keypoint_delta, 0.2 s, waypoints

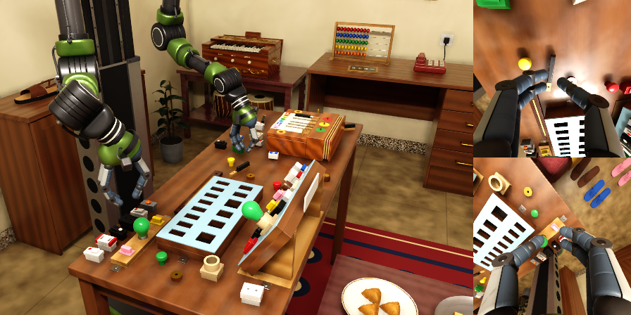R -246 491 782, 0 100 0, -87 0 -49, 24, tips 0 -21 145, 12 20 147, -12 20 147. L 27 618 1296, 0 100 1, 79 0 -61, 14, tips 0 16 145, 12 -15 146, -12 -15 147. Base. Camera 1511, 0 45 89, 100 0 0

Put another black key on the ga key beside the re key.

R500500500504500502496500498t500500500i500500500m500500500 L494526492494500500503500496t500500500i500500500m500500500 B500500500
